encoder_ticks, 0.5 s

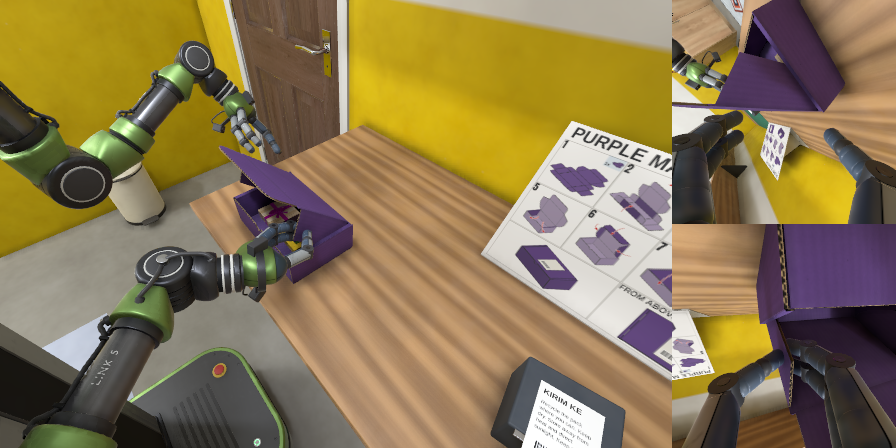R joints -47 -31 117 -79 -70 -10, 438 -90 939, 92 29 -27, -30 95 0, 0, tips 0 -7 144, 12 7 147, -12 7 146. L joints 17 4 111 31 -91 -130, 519 177 972, 2 -84 -53, 70 40 -60, 88, tips 0 53 145, 12 -52 147, -12 -52 146. Torso joints 661. Base. Camera 247 -448 1371, 42 56 -71, 78 -63 -3
1508,1698,3377,1147,1247,1935,0,0,-7,144,12,7,147,-12,7,146,2245,2090,3306,2401,1014,571,88,0,53,145,12,-52,147,-12,-52,146,661,0,0,2048

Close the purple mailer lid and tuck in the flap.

1508,1697,3377,1150,1250,1932,0,0,6,138,12,-14,135,-12,-3,141,2110,2360,2775,2504,953,499,88,0,54,145,12,-52,146,-12,-52,146,661,0,0,2048
